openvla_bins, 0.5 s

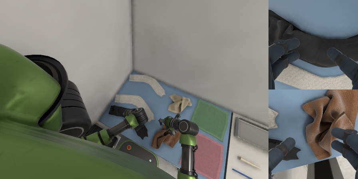R 217 262 805, 0 50 87, 74 59 -34, 58, tips 0 -38 145, 12 37 146, -12 37 146. L -26 226 875, -1 50 87, -82 -50 28, 44, tips 0 31 145, 12 -30 147, -12 -30 147. Base. Head 29 60. Camera 1757, 0 -50 -86

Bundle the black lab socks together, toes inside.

179 132 124 128 124 121 118 128 128 128 128 128 128 128 128 128 172 170 125 128 149 164 89 128 128 128 128 128 128 128 128 128 128 128 128 128 128
